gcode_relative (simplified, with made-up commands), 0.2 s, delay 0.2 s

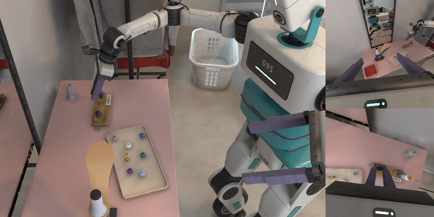R 593 -413 916, 36 -8 -93, -21 -98 0, 20. L 416 288 1227, 66 -57 -48, -63 -77 5, 128. Base. Camera 793 652 1774, -32 -68 -66, -91 41 1

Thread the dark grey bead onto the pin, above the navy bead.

T1 G91 G1 X-0.2 Y-0.2 Z-26.9 A0.0 B0.0 C0.0 S0.2
